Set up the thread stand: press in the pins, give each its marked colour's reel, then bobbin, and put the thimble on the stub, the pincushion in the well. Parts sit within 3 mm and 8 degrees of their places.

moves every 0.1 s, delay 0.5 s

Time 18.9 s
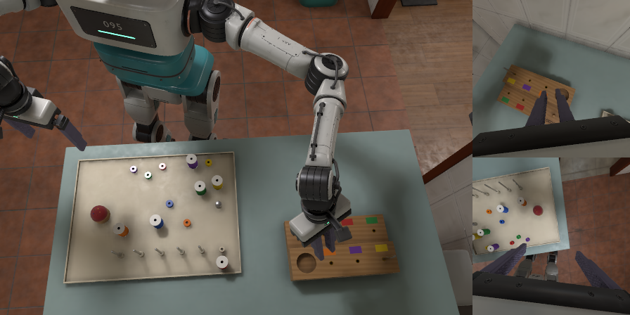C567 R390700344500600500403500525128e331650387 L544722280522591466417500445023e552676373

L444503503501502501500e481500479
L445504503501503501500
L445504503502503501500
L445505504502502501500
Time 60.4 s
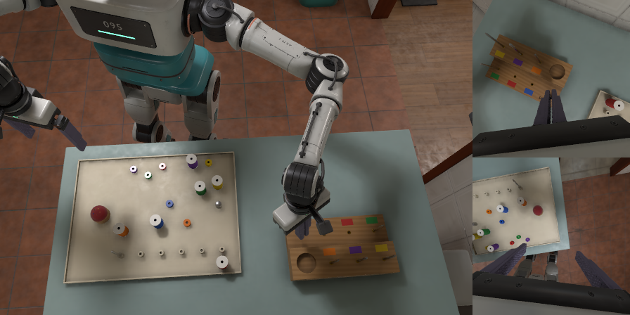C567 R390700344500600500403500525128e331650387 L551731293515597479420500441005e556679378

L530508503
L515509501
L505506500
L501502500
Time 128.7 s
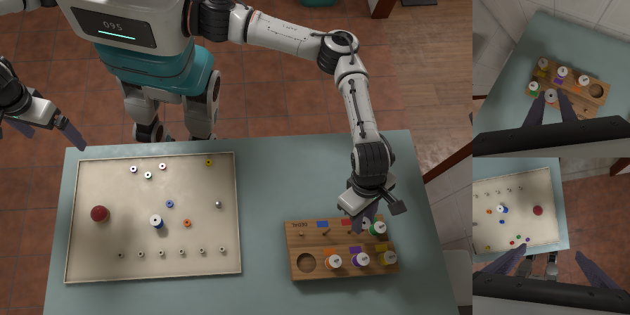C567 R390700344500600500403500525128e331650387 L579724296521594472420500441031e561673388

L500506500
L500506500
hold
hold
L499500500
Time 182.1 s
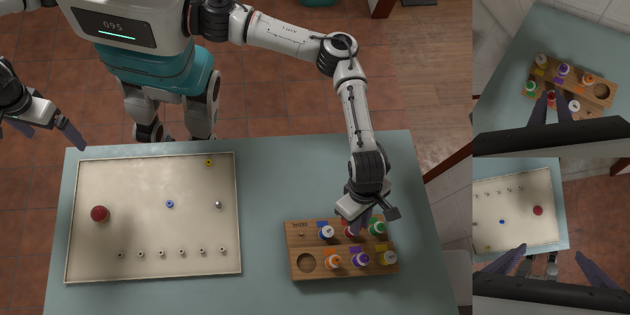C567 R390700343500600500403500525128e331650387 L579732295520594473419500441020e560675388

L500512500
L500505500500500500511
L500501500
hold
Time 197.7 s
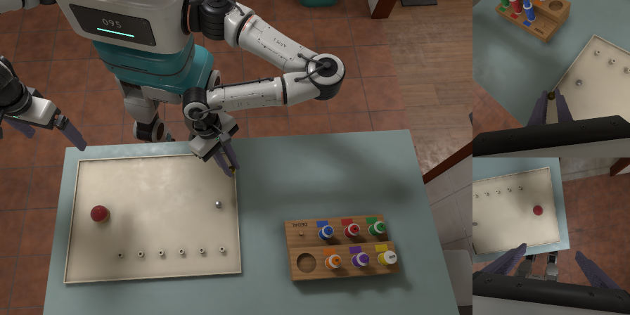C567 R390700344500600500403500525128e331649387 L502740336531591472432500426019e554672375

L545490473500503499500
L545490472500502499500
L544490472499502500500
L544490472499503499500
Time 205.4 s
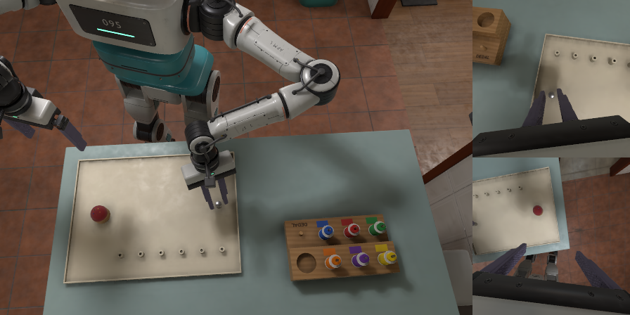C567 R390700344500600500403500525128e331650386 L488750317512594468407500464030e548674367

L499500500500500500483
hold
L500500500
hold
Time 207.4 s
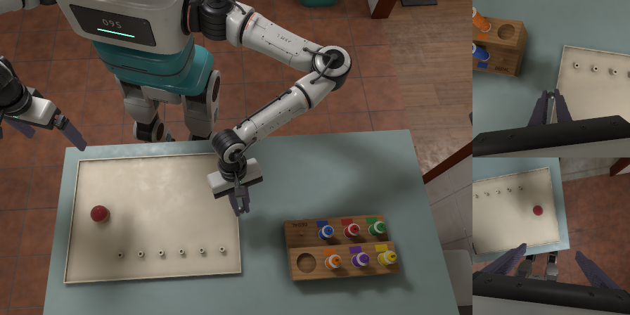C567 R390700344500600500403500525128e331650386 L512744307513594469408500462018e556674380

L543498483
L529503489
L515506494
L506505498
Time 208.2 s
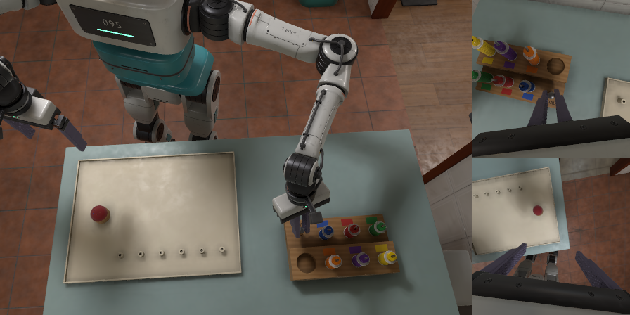C567 R390700344500600500403500525128e331650386 L545742295514594469409500459018e560674386

L500502501500499500500
L499505501
L500506501
L500506500500500501500
L500506500
L500505500
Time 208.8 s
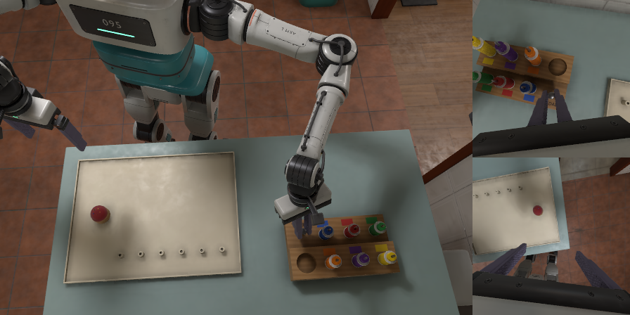C567 R390700344500600500403500525128e331650386 L545742295514594469409500459018e560674386

L500503500
hold
hold
hold
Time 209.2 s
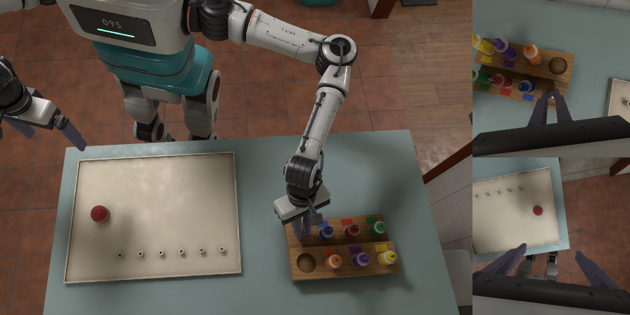C567 R390700344500600500403500525128e331650386 L545745295514594469409500458018e560675386

L500503500
L500505500
L500505500
L500503500500500500511
hold
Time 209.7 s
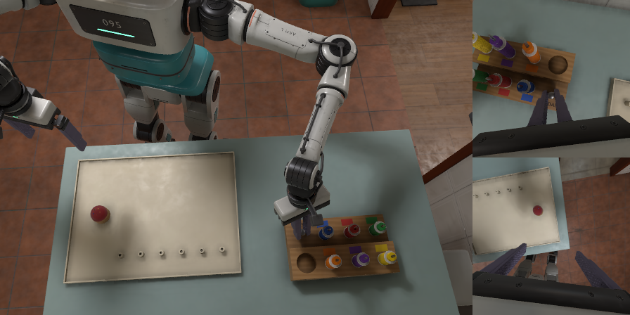C567 R390700344500600500403500525128e331650386 L545746295514594469409499458018e560675386

hold
hold
hold
hold
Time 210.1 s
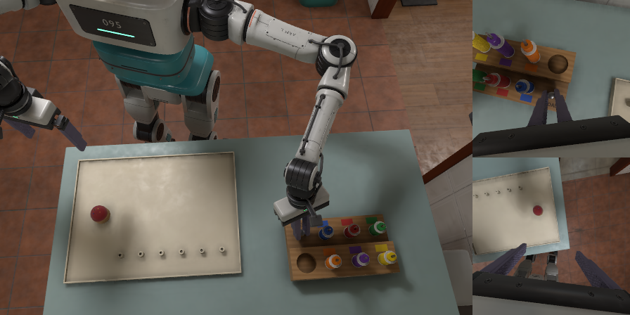C567 R390700343500600500403500525128e331650386 L545748295514594469409499458018e560675386

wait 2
L500491500
L498482500500500500534
L487481501499503500500
L474485502498507500500e500496500
L460490503498511500500e499496498
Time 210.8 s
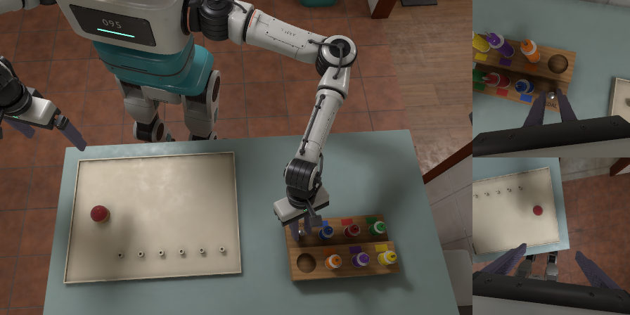C567 R390700344500600500403500525128e331650386 L545748295514594469409499458029e560675386

L449493503497514501500e498497495
L444495504497514501500e496498492
Re500500501 L443497505497514501500e495497489
L443498505497515501500
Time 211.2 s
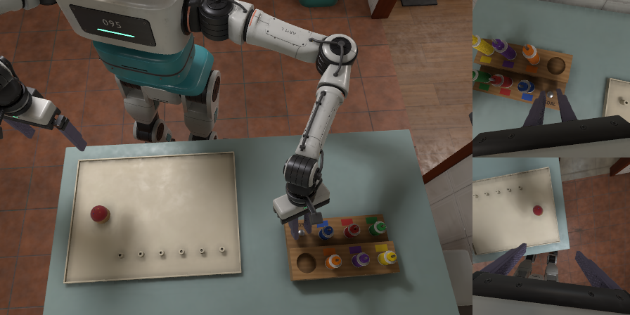C567 R390700344500600500403500525128e331649386 L541741295513594468408499461029e560674387

L444498504497515501500
L443499505497515501500
L443499505497515501500
L443499505497515501500
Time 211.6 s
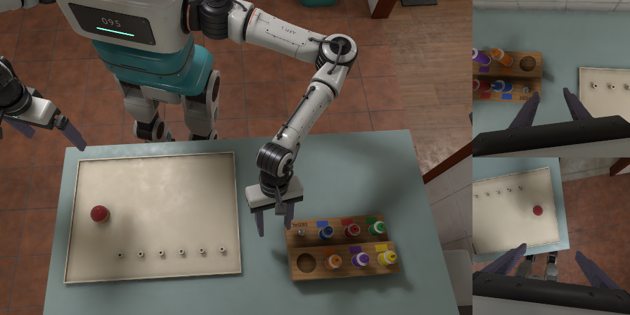C567 R390700344500600500403500525128e330649386 L519738297505592462402497480063e558673383

L444499505497515501500e483496477
L444499505497515501500e481495476
L443498505497515502500e479497476
L443499506497515502500e475499475
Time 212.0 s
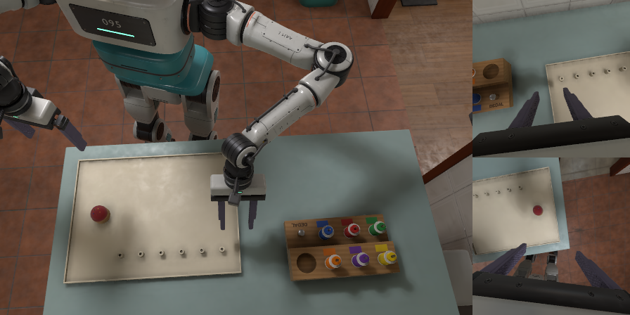C567 R390700344500600500403500525128e331649387 L494738299495590457400496503063e554672375

L444499506497515501500e475499476
L444498506497515501500e471498476
L444498506497515501500
L444499506497515501500
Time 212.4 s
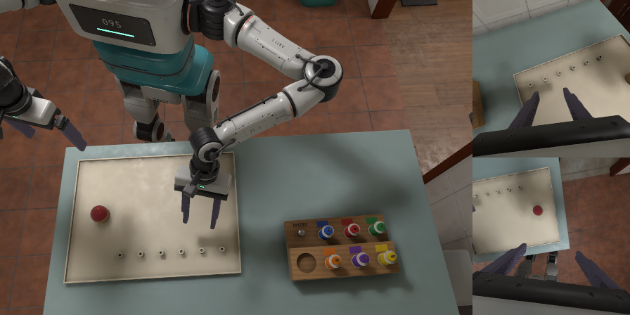C567 R390700344500600500403500525128e331649387 L469737301485588456403496526063e545671364

L443499506497515501500
L443499506497515501500
L444500506497515502500
L447502506497514502500
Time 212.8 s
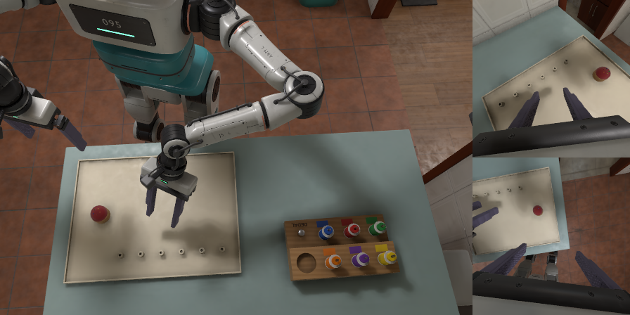C567 R390700344500600500403500525128e331649387 L444737304474586457412496547063e532670353

L452505506497512501500e465501489
L467507504497509501500e475503493
L483509502498505501500
L495507501
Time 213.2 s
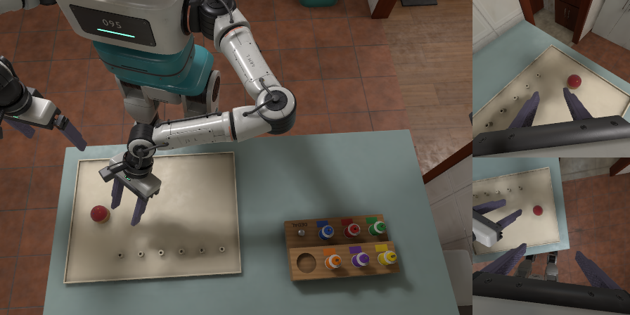C567 R390700343500600500403500525128e331649387 L419736306463584460425498566063e516671345

hold
hold
L500500500
L500502500
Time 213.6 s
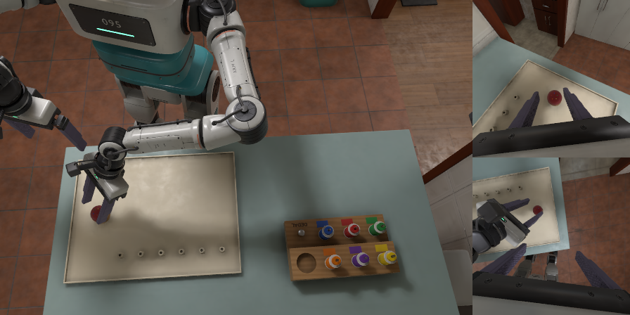C567 R390700343500600500403500525128e330648386 L401739309456582464437500577063e505673342

L500511500
L501521499
L501524499
L500522500
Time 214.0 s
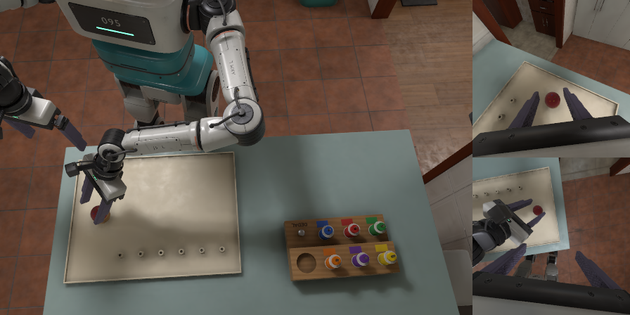C567 R390700344500600500403500525128e330649387 L401740309455582463437500577063e505673342

L500513500
hold
L500500500
L500500500500500499480
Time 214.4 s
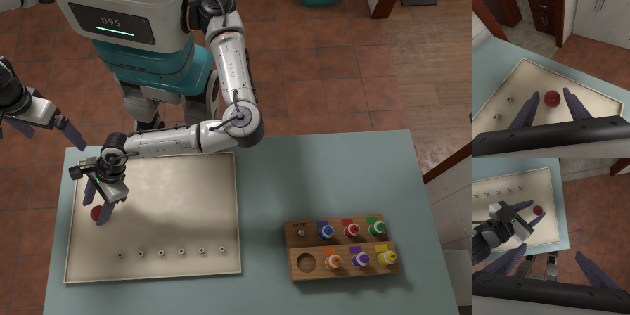C567 R390700343500600500403500525128e330649387 L401747309455582464437500577063e504677342

hold
hold
hold
hold
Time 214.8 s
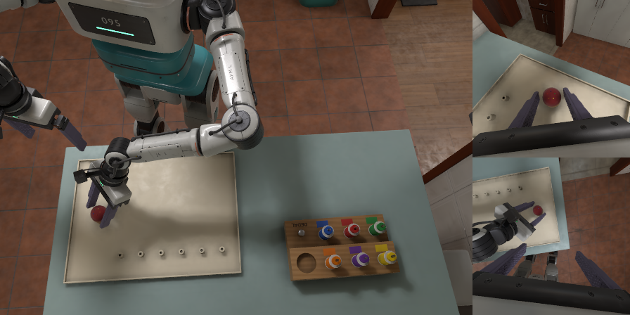C567 R390700344500600500403500525128e330649387 L401751309455582464437500577063e504679342

hold
hold
hold
L505493499500499500500
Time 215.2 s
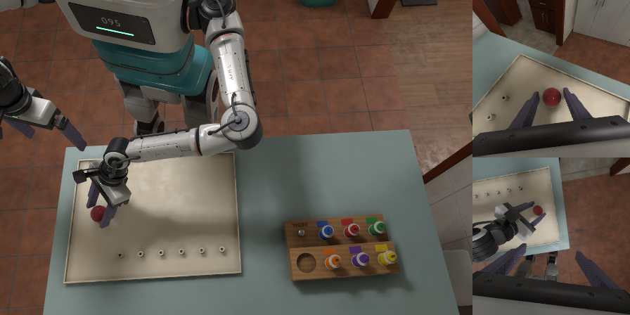C567 R390700344500600500403500525128e330649387 L401751309456582464437500577047e504679342

L512487497500497500500
L528485493501493501500
L543487489500489500500
L551489486500487500500
L553492486500487500500
L554494486500487500500
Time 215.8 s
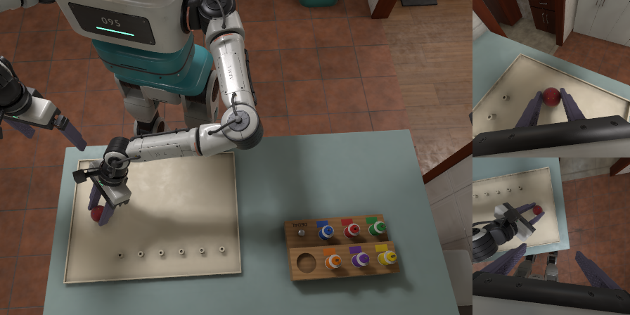C567 R390700343500600500403500525128e330649387 L403749308457582463436501577047e506677342

L554494486500486499500
L554495486500486499500
L554495486500486500500e529494519
L554495487500486500500
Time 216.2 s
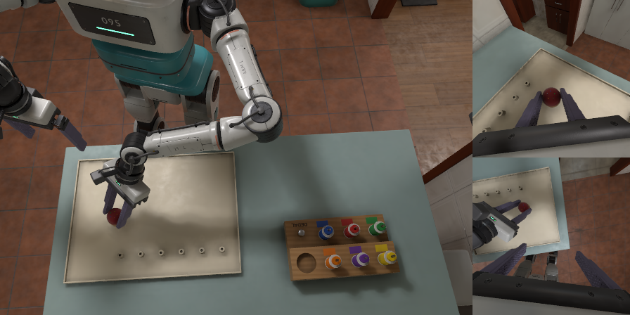C567 R390700344500600500403500525128e330649387 L421744303463582456424500565047e522675347

L554495487501486500500
L554495487500486499500
L554495486500487499500
L555495487500487500500
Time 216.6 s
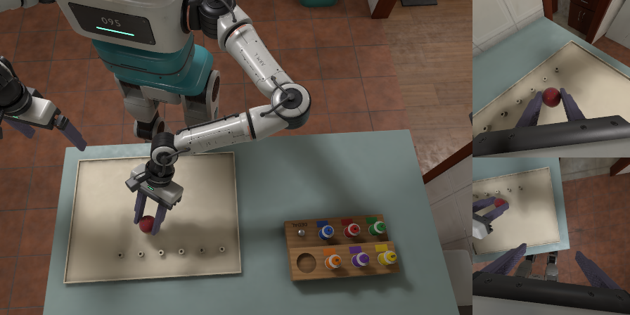C567 R390700343500600500403500525128e330649387 L445741297472582450412500548047e536673356

L555495487500486500500
L555495487500486499500
L554495487500486499500
L554495487500486500500
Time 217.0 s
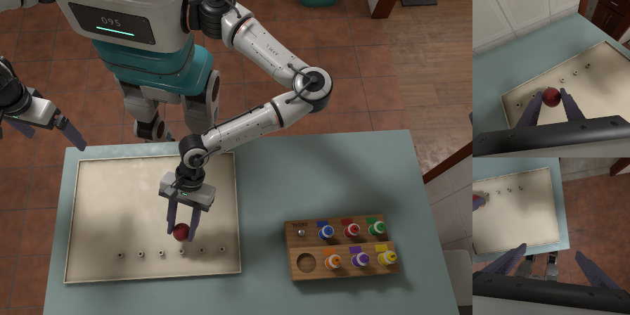C567 R390700343500600500403500525128e330649387 L472739291485582445404500526047e546673366

L555495488500486500500
L555495488500486500500
L554495488500486499500
L554496488500487499500
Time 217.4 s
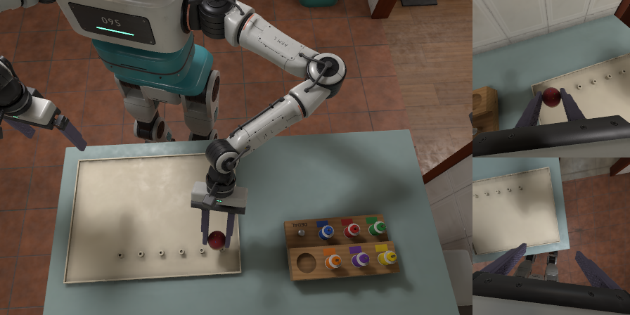C567 R390700344500600500403500525128e330649387 L493737286495582443400500508047e553673374

L554497488499487500500e503496505
L552499488499487500500
L546501490500488499500
L531506494500492499500
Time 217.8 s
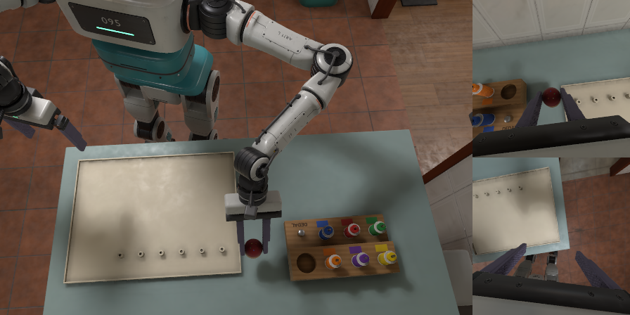C567 R390700344500600500403500525128e330649387 L517735280507582444401499487047e556673379

L516508496499496500500
L506506498
L501502500500499499500
hold
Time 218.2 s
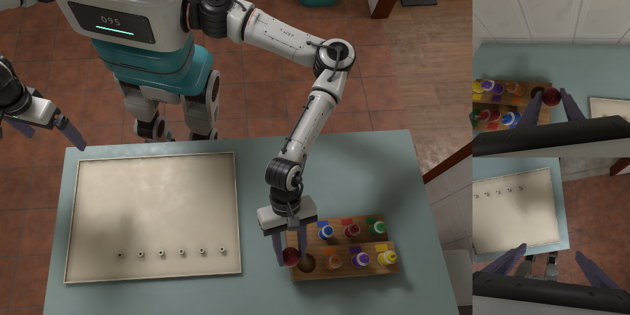C567 R390700344500600500403500525128e330648386 L540734275518582446405499468047e557672380

hold
L500502500
L500504500500501501500
L500505500
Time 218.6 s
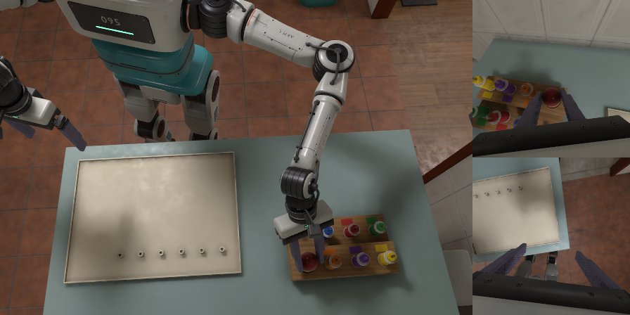C567 R390700344500600500403500525128e330648386 L547736274521582447407500462047e557673380

L500505500
L500506500
L500506500
L500504500
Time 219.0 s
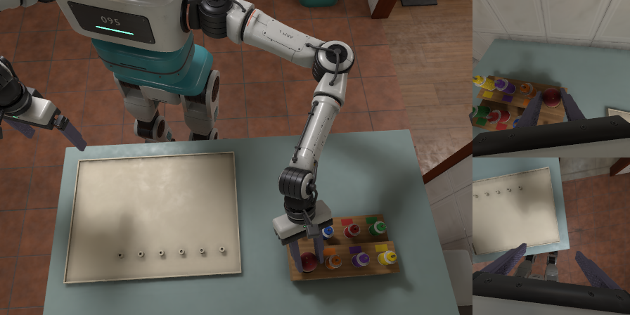C567 R390700343500600500403500525128e330648386 L547737274521582447407500463047e557673380

hold
hold
L500502500
L500504500
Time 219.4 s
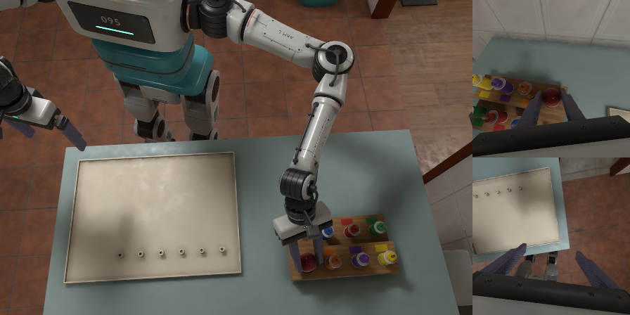C567 R390700343500600500403500525128e330648386 L547740274521582447407499463047e557673380

L500504500
L500503500501500500511
hold
hold
